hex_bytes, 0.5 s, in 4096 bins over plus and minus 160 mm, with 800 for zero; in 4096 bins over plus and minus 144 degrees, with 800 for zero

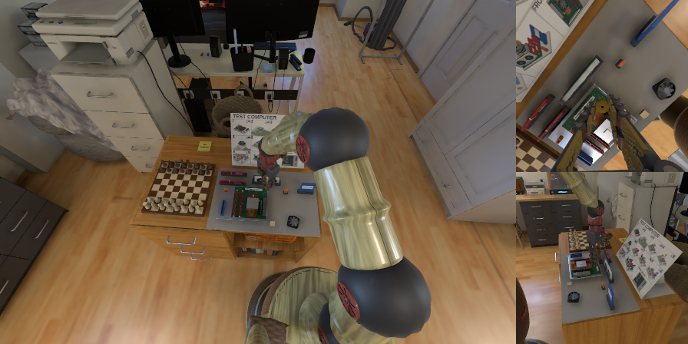R 45 835 481, 0 100 0, 64 0 -77, 24. Camera 964, 0 84 55, 100 0 0

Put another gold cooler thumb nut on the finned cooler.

5A36E18677FD7FA54BE37
